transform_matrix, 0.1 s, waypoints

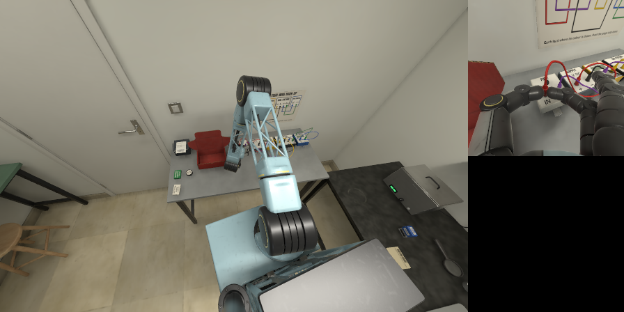R 728 -123 117, 78 -50 -38, -55 -83 -4, 4, tips 0 -16 159, 30 94 176, 0 11 161, -30 94 177. Camera 10 178 1025, 56 -20 -80, -34 -94 0
matrix: 0.294 -0.551 0.781 0.728 -0.241 -0.834 -0.497 -0.123 0.925 -0.042 -0.378 0.117; gripper: 0.004; thumb: 0.000 -0.016 0.159; index: 0.030 0.094 0.176; middle: 0.000 0.011 0.161; ring: -0.030 0.094 0.177

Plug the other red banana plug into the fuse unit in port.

matrix: 0.387 -0.546 0.743 0.752 -0.251 -0.838 -0.485 -0.135 0.887 0.002 -0.461 0.107; gripper: 0.000; thumb: 0.000 0.002 0.147; index: 0.030 0.094 0.177; middle: 0.000 -0.016 0.142
